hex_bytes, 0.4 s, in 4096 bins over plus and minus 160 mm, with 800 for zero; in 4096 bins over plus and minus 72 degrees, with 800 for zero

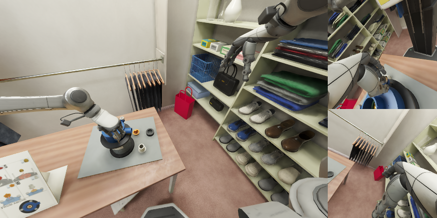R 261 171 400, 0 100 0, -13 0 99, 104, tips 9 -10 133, 25 112 135, 7 113 135, -11 113 131. L -245 468 309, -5 100 7, -97 -6 23, 29, tips 15 -28 134, 26 -74 135, 6 -73 135, -11 -43 71. Base. Camera 699, 0 68 73, 100 0 0

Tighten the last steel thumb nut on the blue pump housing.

7F88098058008008000008008008008008008008008008008008008007F28008088008017FFBF58097DF80080282C8007FA8357FC800800800800800800
